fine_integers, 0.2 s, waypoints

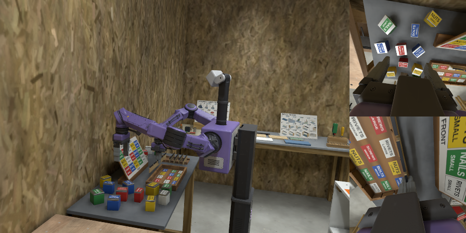R 445 -12 79, 1 -1 -100, 100 6 1, 4. L 480 412 221, 0 0 -100, 6 -100 0, 94. Base. Camera -260 1718 682, 33 -93 -16, -94 -34 5
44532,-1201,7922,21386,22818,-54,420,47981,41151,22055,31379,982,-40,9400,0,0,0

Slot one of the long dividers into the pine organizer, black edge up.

38923,3806,7909,20883,23281,-189,0,47996,41156,22005,31378,981,-35,9400,1,0,1
